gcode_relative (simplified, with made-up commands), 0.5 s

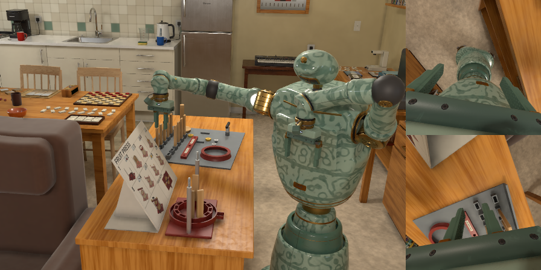R 384 -606 195, 1 1 -100, 38 -92 0, 34. L 288 72 226, 0 0 -100, 0 -100 0, 110. Base. Camera 1534 828 832, -66 -67 -35, -72 70 2

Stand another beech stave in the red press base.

T1 G91 G1 X-59.7 Y-95.9 Z-14.2 A0.2 B0.4 C8.5 S34.0
